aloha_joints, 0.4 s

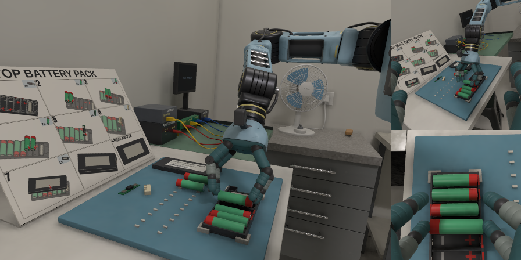R joints 94 33 -112 116 -107 39 -71, 420 32 64, 19 52 -83, 94 -34 0, 57, tips 19 -36 131, 19 37 131, -19 38 131, -19 -38 131. L joints 46 127 -74 119 16 77 135, 312 329 289, 35 -94 -7, -91 -32 -26, 112, tips 19 66 131, 19 -66 131, -19 -66 131, -19 66 131. Torso joints 705. Base. Camera 474 488 276, 5 -97 -22, -100 -6 4
[0.800, 2.221, -1.285, 2.082, 0.288, 1.346, 2.359, 1.00, 0.019, 0.066, 0.131, 0.019, -0.066, 0.131, -0.019, -0.066, 0.131, -0.019, 0.066, 0.131, 1.642, 0.580, -1.951, 2.022, -1.866, 0.674, -1.233, 0.51, 0.019, -0.036, 0.131, 0.019, 0.037, 0.131, -0.019, 0.038, 0.131, -0.019, -0.038, 0.131, 0.705, 0.000, 0.000, 0.000]

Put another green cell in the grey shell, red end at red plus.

[0.800, 2.222, -1.285, 2.083, 0.288, 1.346, 2.359, 1.00, 0.019, 0.066, 0.131, 0.019, -0.066, 0.131, -0.019, -0.066, 0.131, -0.019, 0.066, 0.131, 1.637, 0.584, -1.953, 2.020, -1.855, 0.662, -1.259, 0.51, 0.019, -0.036, 0.132, 0.019, 0.036, 0.131, -0.019, 0.020, 0.129, -0.019, -0.021, 0.128, 0.705, 0.000, 0.000, 0.000]
